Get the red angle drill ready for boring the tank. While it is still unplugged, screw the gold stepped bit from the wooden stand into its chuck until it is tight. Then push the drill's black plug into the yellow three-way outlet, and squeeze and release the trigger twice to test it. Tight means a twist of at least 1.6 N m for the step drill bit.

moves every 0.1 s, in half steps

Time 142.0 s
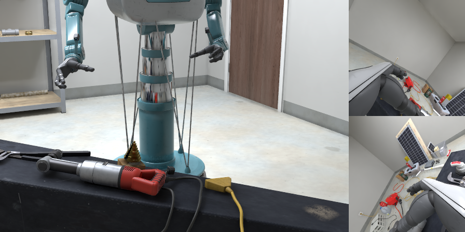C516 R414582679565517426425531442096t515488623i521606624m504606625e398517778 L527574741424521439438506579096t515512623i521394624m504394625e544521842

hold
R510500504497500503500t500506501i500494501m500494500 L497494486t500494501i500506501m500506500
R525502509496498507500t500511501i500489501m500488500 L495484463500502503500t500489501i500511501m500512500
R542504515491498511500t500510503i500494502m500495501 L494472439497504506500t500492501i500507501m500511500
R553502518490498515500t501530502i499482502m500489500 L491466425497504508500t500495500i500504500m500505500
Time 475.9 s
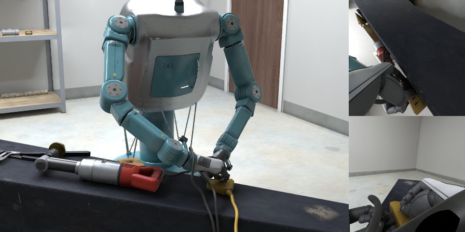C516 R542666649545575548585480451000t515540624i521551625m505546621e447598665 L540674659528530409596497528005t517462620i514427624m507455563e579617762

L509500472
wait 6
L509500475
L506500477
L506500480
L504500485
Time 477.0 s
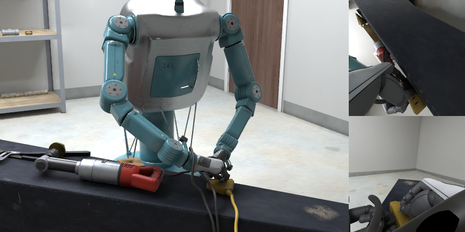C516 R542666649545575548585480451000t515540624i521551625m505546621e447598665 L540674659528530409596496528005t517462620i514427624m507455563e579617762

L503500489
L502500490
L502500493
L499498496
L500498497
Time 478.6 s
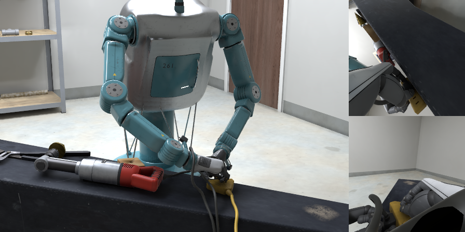C516 R542666649545575549585481451000t515540624i521550625m505545620e447598665 L540674660529530409596496529005t518462621i514427624m507455563e578618764

hold
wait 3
R491524508 L499502501
R494514506 L499502499
R494506503
R493498501 L500502497
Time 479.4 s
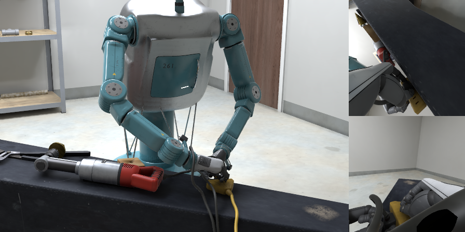C516 R541666650544575549586482452000t515540624i521550625m505546622e446597664 L540674660529530409596496529005t518462621i514427624m507455563e578618764

R490490498
R486482497
R479480493501500496500
R470482492502500493500
R462486495503500492500
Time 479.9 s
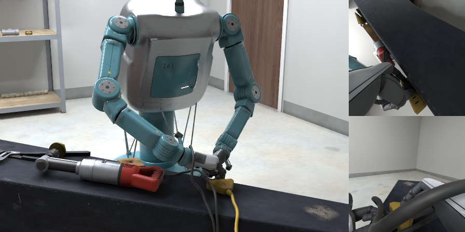C516 R537662649545574549585480452000t515540624i521550625m504548624e440595663 L540674660529530409596496529005t517461621i514427624m507455563e578618763

R455486494503500492500
R449488494i500498499
R446486494
R442486492
R439484489 Lt506461474i513559464
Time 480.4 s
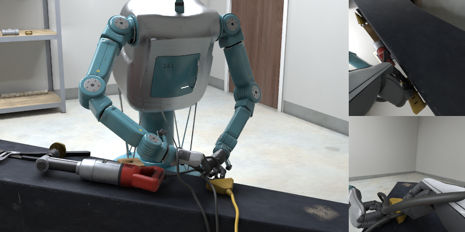C516 R525658647548572550584477451000t515540624i521551625m504549624e428593664 L540674659529530409596497529005t516461620i514426624m507455563e578618763

R438484485499500504500
R439482484494498508500
R441478485489496511500
R446478485487496513500 Lt514464476i513561463
R463484488490496510500
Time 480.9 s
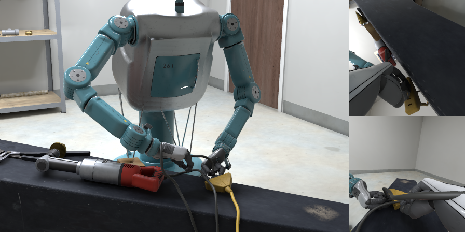C516 R510654645542579545587480454000t515540624i521551625m504549625e416584662 L539672659529529409596498529002t506457618i515425625m507455563e578618764

Lt519465477i514561463
Lt516465477i513561464
hold
hold
hold
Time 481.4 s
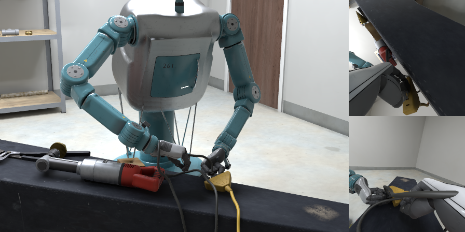C516 R508653645539581543588482455000t515540624i521551625m504549625e415582662 L539672659529529409596498529001t503456617i514424625m507455563e578618764

hold
hold
hold
R506494492487502493500
R516492490475506488500
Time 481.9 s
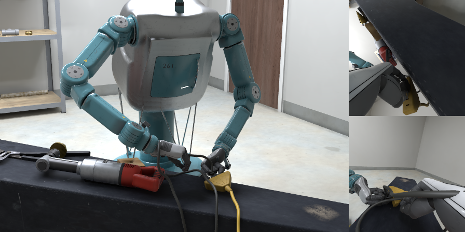C516 R509653644541582541587479455000t515540624i521551625m504549625e414583662 L539672659529529409596498529001t503456617i514424625m507455563e578618763

R517492492469508488500
R516492493469508494500
R511494495469508497500
R510494496470506501500
R508494500472506505500
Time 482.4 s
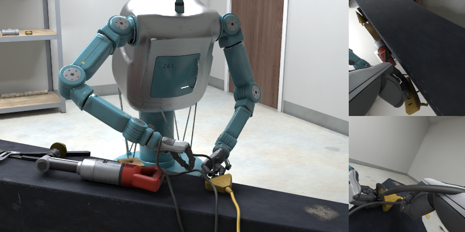C516 R513653642546588514583463458000t515540624i521551625m504549625e412584665 L540673659529529409596498530002t506457618i514424625m507455563e578618763

R507494502472506508500
R504494501472504511500
R504496501473502515500
R503496503476502518500
R501498501476500521500 Lt511465476i513562464
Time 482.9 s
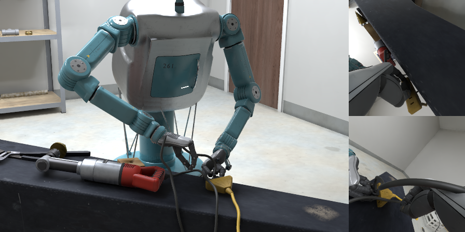C516 R514652642536593489585463464000t515540624i521551625m504549625e417575657 L540673659529530409596497529003t509458619i514424625m507455563e578618763

R501498501477498525500e544456465
R503500503478496527500
R503498503480494528500
R504500504481492529500 L501506501
R506498503483490531500e550470480
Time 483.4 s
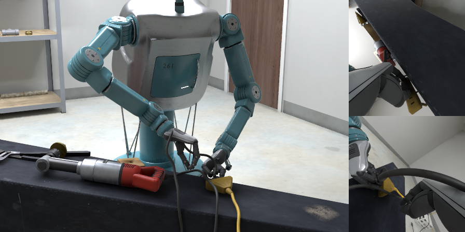C516 R514652642515595471594477473000t515540624i521551625m504549625e428565650 L540673659529530409596497529003t509458619i514424625m507455563e578618763

R504500504484488532500e546476484 Lt509464476i512562464
R503500503487488532500e543480487
R504500501487486532500e543482489
R506498503488486531500e543484492
R504500504490488527500
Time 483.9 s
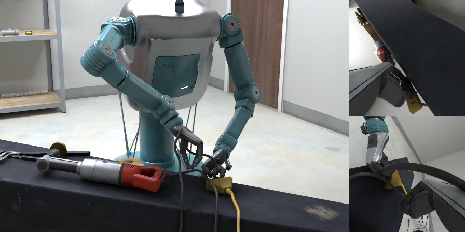C516 R514652642493591460599502486000t515540624i521551625m504549625e439561647 L540674659529530409596497529003t509458619i515424625m507455563e578618763

R501500501494492517500t501504499i500497499e525492498 Lt508464476i511562463
R500500500
hold
Rt500503499
hold
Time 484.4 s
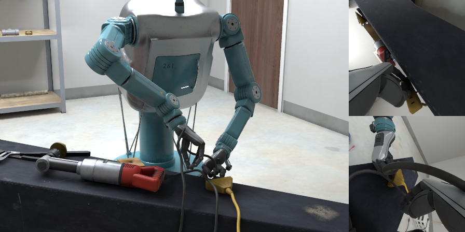C516 R514652642488590457599509490000t515541624i521551625m504549625e442560646 L540674659529530409596498529003t508458619i515424625m507455563e578618763

Lt507464476
hold
hold
hold
hold
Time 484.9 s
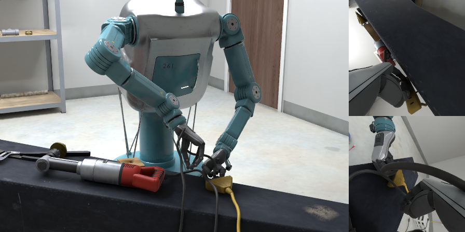C516 R514652642488590457599509490000t515541624i521551625m504549625e442560646 L540673659529530409596498529003t506458619i515425625m507455563e578618763

hold
hold
hold
hold
hold
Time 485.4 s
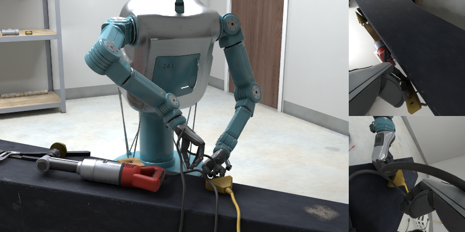C516 R514652642488590457599509490000t515541624i521551625m504549625e442560646 L540673659529530409596498529003t506458619i515425625m507455563e578618763

hold
hold
hold
hold
Lt508465477i510562463
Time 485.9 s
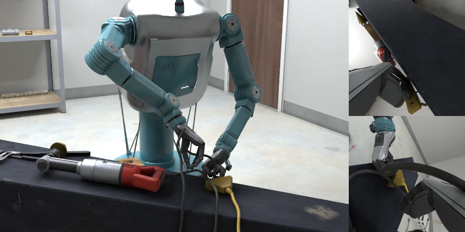C516 R514652642488590457599509490000t515541624i521551625m504549625e442560646 L540673659529530409596498529003t506458619i515425625m507455563e578618763

hold
hold
Rt500502499
hold
hold
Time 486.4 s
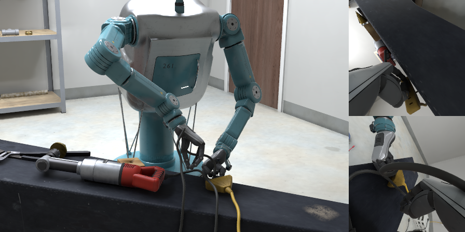C516 R514652642488590457599509490000t515541624i521551625m504549625e442560646 L540673659529530409596498529002t504457618i516425625m507455563e578618763

Ri500498500
R501502499
R501508496499502504500
R500514494e503516503
R496522490500504506500t500503500i499497499e494528506
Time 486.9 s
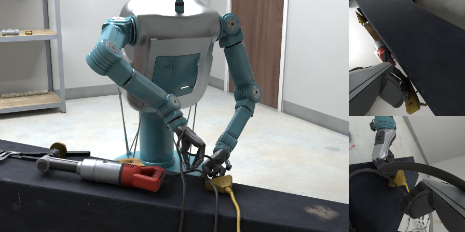C516 R514653642486589457599510490000t515540623i522551626m504549625e443561647 L540673659529530409596498529002t504457618i516425625m507455563e578618763

R490526487500504508500e490532507
R485528487500504508500e493528507
R476528487500504508500t501504499e494518506
R471528487500504508500
R465526490498506510500t500503499
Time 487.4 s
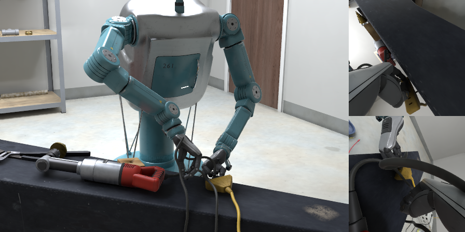C516 R509660638479588458598517487000t515541624i521550626m504549625e440567648 L540673659529530409596498530002t504457618i516425625m507455563e578618763

R465522492500506508500
R469518494498504507500e483512505
R476514495e480514505
R485508496e483512505
R493504498e490506504
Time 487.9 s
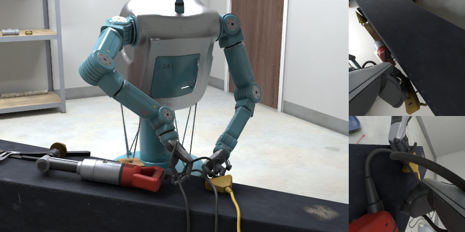C516 R501665637474587459596521484000t514541624i521550626m504549625e436569649 L540673659529530409596498530002t503457618i516425625m507455563e578618763

Re499502501
hold
hold
hold
R501490501503502506500
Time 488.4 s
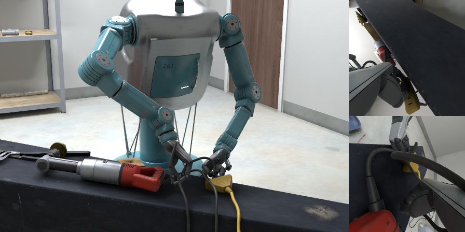C516 R501665637474587458596521484000t514541624i521550626m504549625e435570649 L540673659529529409596498530002t503457618i516425625m507455563e578618763

R503480506504504510500
R500474508505506517500
R491476511507506521500
R484478512509508527500e524478493
R480478514511510531500e521488496
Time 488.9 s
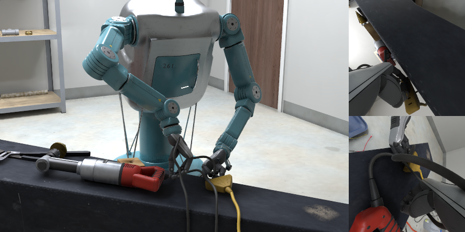C516 R499659639459584465591537482000t514541624i521550626m504549625e440564647 L540673659529530409596498530002t503457618i516425625m507455563e578618763

R474478514512512533500
R467478515514510534500i500498499
R463480514514510534500
R459480509514510534500
R453484509514512534500i500493498m500499500
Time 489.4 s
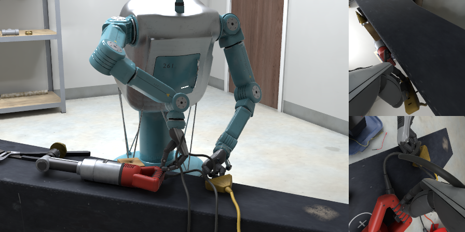C516 R491652643434572479575563480000t515542624i522559628m504549625e446559646 L540673659529530409596498530001t503457618i516425625m507455563e578618763

R442490509512510536500
R436496509512510533500t500505498i498478494m500498499
R435498505509508530500t500502500i498478495
R450500503505504520500t500501500m500499500
R469502502503502511500i498478495m500499500
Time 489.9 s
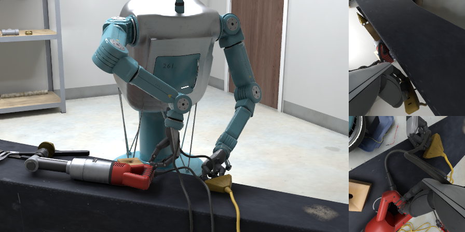C516 R481649645420559490560578482001t515542624i524567629m504549625e448558646 L540673659529530409596498529001t502456618i516425625m507455563e578618763

Lt513466478i509561464
R484502498t500504498i497477494m500498499
hold
Rt499502499i499497498m500500499
R496502499i499498499
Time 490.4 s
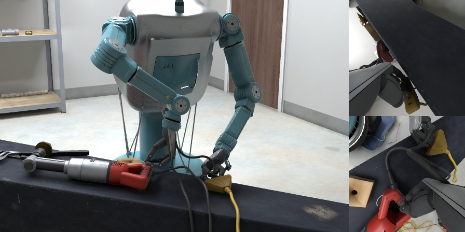C516 R478650645418557491557580482000t515541624i522550625m504548625e447559646 L540673659529530409596498529001t503456618i516425625m507455563e578618763

R492502497i499498499
R489502494
R489500494i500497499
R489498494
R490498496
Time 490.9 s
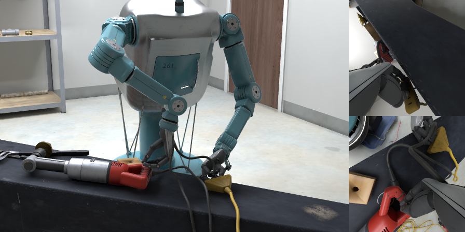C516 R475650644418556490557580482000t514541624i521551626m504549624e445558646 L540673659529530409596498529001t503456618i516425625m507455563e578618763

R490500496e496492499
R490500496
R490500496
R487498496e483508503
R487498496e479512504
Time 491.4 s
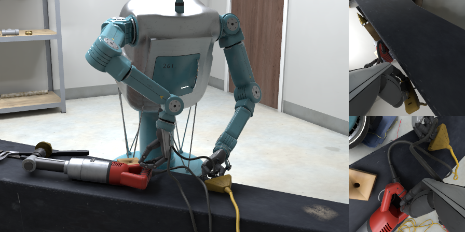C516 R473649643418556490557580482000t514541624i522551626m504549624e442558646 L540673659529530409596498529001t503456618i516425625m507455563e578618763

R489500497e480510503
R490500496e487504501 Lt513466477
R490500496
R489498494
R489500494
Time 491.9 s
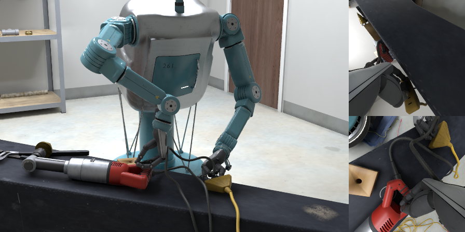C516 R470649642418556490557580482000t514541624i522551626m504549624e438559647 L540673659529530409596498529001t504456618i516425625m507455563e578618763

hold
R499500499
hold
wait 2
L500500500500500500500
hold
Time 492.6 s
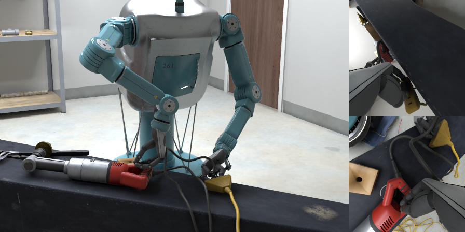C516 R469649641418556490557580482000t514541624i522551626m504549624e437558647 L540673659528530409596499529001t503456618i516425625m507455563e578618763

hold
hold
L500500500500500500500
hold
hold
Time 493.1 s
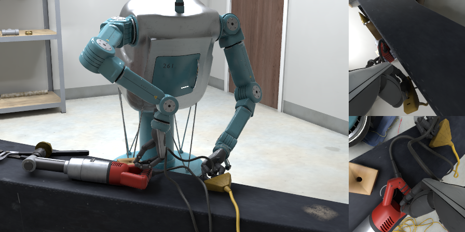C516 R469649641418556490557580482000t514541624i522551626m504549624e437558647 L539672659528529409596500529001t502456617i517425625m507455563e579618763

hold
R499488499499498499500 Lt514468480i507557470
R499474499497498494500t500499500i500501500m500504501 Lt506484493i502529493
R501470501496496487500t500487501i501514501m500516502 Lt500501500i500499500
R503476503495494483500t500476501i502525500m500525501
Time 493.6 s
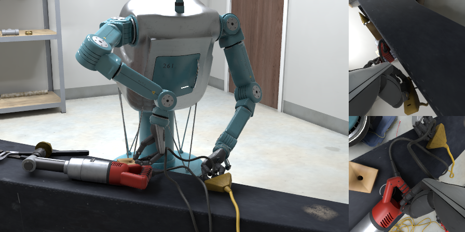C516 R469645641421560488561577481001t514538624i522554626m504555626e434556647 L539672659528529409596500529003t502459619i517426625m507455563e579618763

R507480504493490476500t500476501i499525500m500524500 L504508501501500496500t500499499i500497499
R508484506491488470500t501484500m500515499 L503510503503500494500t500500499i500498500
R510488507489488466500 L501508504t500503500i500497500
R511490509489488466500 Lt506516504i499495500m500501505
R513494510489488466500m500501500 L500500503t511522506m500502507
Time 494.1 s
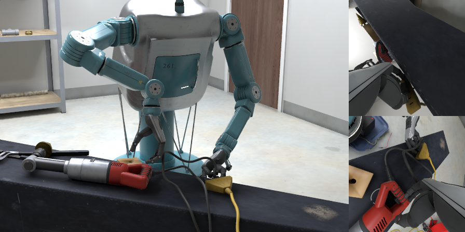C516 R472642642441577475581556483050t515514625i521579626m504579625e419554651 L540674660529530409596497529011t503464619i517420625m507456564e578618763

R513498510489488466500 Lt510517505i499499501m499501509
R510504510489488466500 L500500503t508511503i499502501
R510506510488486467500 Lt506507501i499504500m500499504
R507508510488486467500 Lt505506501i500504500
R504510507489488469500 Lt501501500i500504500
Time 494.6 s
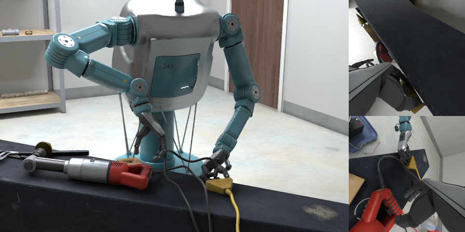C516 R476642644467586462594531488051t515514625i521579626m504579625e405557658 L540674661529530409596497529029t516483624i515420625m506457573e578618764

R501512504492490472500 Lt499498500i500504500m500500501
R500514503493492479500 Lt498497500
R499510501
R497504500499498496500 Li499503500
hold
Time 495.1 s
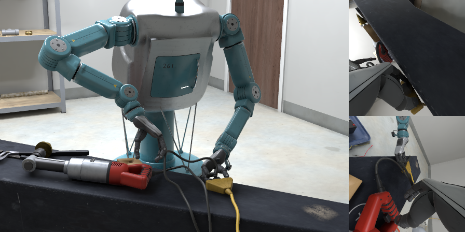C516 R477645645486588455599512493051t515514625i521579626m504579625e399559663 L540674660529530409596497529027t515482624i515423626m506456574e578618764

Li500503500
hold
Li501503499
hold
hold
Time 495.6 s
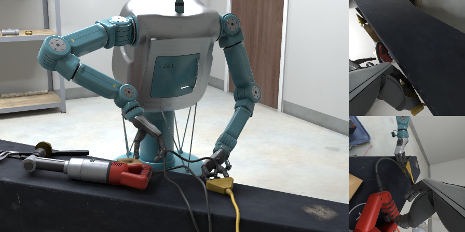C516 R477645645486588455599512493051t515514625i521579626m504579625e399559664 L540674660529530409596497529026t515482625i515425625m506456574e578618764

hold
R499508499 L499498504
R497516497 L496498510i500501500
R496524493 L493498515
R496528490e510506493 L491496520
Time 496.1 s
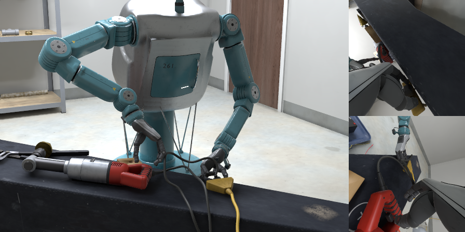C516 R476649644486588455599512493051t515514625i521579626m504579625e399561663 L539674663529530409596497529025t515482625i515426625m506456574e577619766

R493530487 L490494527i499500500
R495530486 L492496535i500499501
R495530486 L497494542
R496526487 L505492548i500499500
R497524489 L515488553
